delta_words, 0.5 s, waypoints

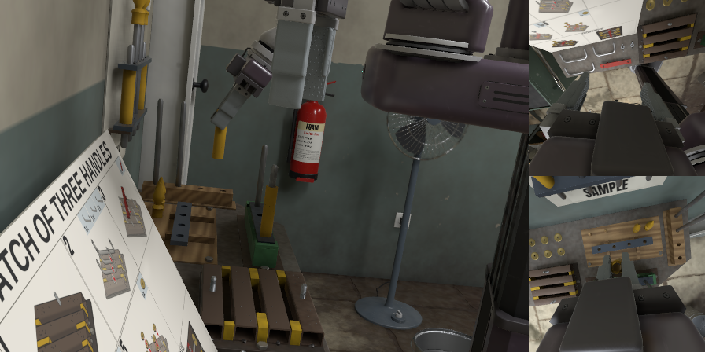R -60 163 1108, -50 87 -3, -9 -2 100, 20. L 41 50 591, -1 100 0, 29 0 96, 94. Camera 386, 3 23 97, 99 -13 0

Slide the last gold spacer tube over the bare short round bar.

R right 85 up 38 away 91 tipnear 1 cw 10 tipleft 1 close 19 L right 1 away 1
